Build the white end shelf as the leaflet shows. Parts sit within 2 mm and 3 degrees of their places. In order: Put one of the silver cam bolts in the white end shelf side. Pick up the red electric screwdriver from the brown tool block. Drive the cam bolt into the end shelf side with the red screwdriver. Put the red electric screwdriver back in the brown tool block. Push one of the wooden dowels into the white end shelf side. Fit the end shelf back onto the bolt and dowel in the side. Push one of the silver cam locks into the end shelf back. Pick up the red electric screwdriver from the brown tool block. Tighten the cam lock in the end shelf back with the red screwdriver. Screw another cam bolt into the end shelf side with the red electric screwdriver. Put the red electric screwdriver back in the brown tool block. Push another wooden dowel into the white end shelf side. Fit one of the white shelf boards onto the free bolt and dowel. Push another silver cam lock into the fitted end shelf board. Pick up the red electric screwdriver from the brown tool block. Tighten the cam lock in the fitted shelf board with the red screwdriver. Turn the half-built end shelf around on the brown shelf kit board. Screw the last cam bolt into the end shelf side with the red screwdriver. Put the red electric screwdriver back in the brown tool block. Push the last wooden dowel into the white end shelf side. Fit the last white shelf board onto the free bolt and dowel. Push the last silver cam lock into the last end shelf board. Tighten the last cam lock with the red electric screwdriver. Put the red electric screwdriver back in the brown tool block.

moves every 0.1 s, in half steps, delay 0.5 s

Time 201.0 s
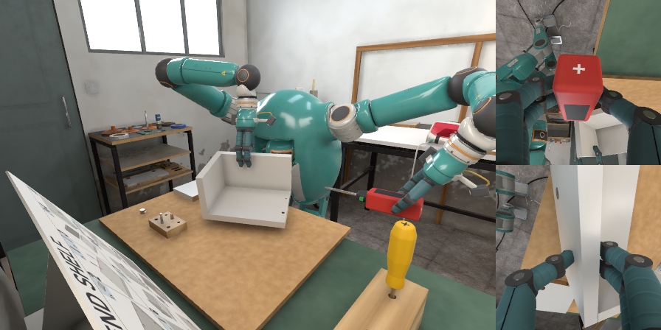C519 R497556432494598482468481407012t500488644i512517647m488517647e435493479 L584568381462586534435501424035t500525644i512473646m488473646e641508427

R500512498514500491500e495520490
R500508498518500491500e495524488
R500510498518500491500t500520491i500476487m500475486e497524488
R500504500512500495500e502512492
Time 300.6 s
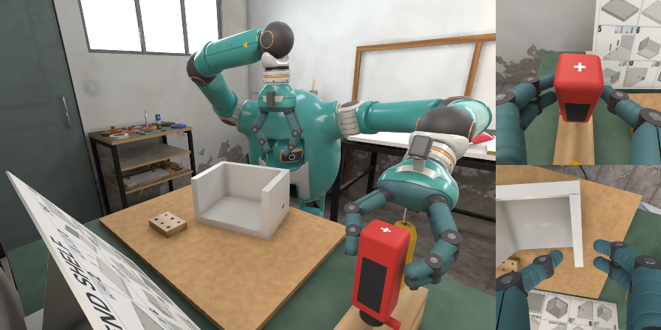C519 R516539402501600500590499457036t500473645i512526646m488526647e465491456 L541551313440551438428501570056t500537645i512464646m488464646e622524408

L500450500
L500426500
L500418500
L500426500
L500446500
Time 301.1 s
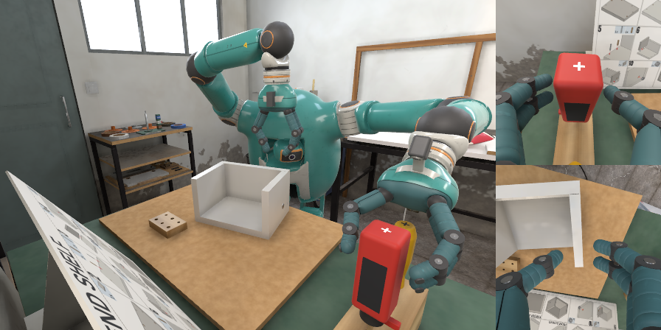C519 R516539402501600500590499457036t500473645i512526646m488526647e465491456 L541549313440551438429501570061t500540645i512462646m488462646e622524408

L500472500
hold
L500500500
hold
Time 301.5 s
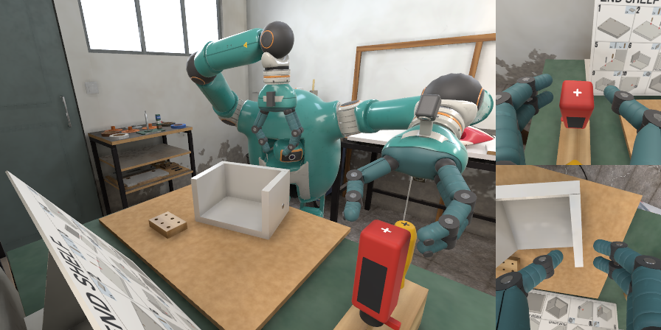C519 R516538402501600500590499457036t500473645i512526646m488526647e465491456 L541535313440551438428501570061t500540645i512462646m488462646e620518408

hold
hold
hold
hold
